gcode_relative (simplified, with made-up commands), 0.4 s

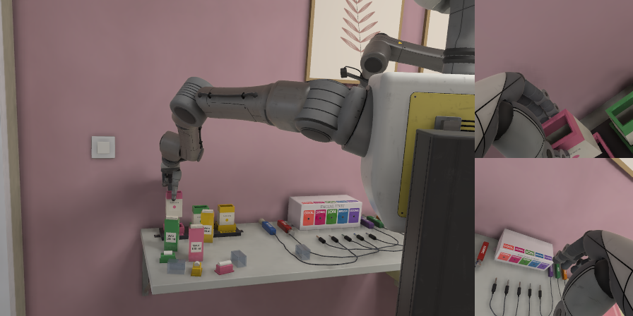R 612 93 455, 0 0 -100, 100 0 0, 104, tips 9 -10 133, 25 112 135, 7 113 135, -11 113 131. L 692 718 155, -1 -1 -100, -93 -38 1, 33, tips 14 -25 134, 26 -73 136, 7 -74 135, -11 -47 60. Camera -765 304 563, 98 12 -17, 13 -99 5

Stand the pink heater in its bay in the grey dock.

T1 G91 G1 X-0.2 Y-0.4 Z0.1
T2 G91 G1 X-0.2 Y0.0 Z-8.4 A-0.2 B-0.2 C1.3 S17.9
